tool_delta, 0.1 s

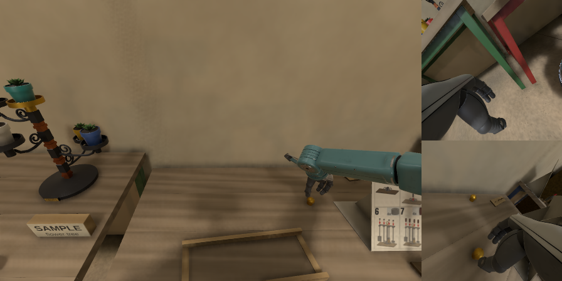R 401 513 473, 0 100 0, 94 0 33, 44, tips 15 17 125, 22 77 125, 4 76 125. L -389 717 -259, 0 100 0, 27 0 -96, 49, tips 15 -15 124, 21 -79 126, 4 -79 125. Base. Head -15 31. Camera 1199, 0 51 86, 100 0 0

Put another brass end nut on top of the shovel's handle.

R500500523500499500499t500500500i500499501m500501501 L500500500t500501500i500500500m500500500 E500500
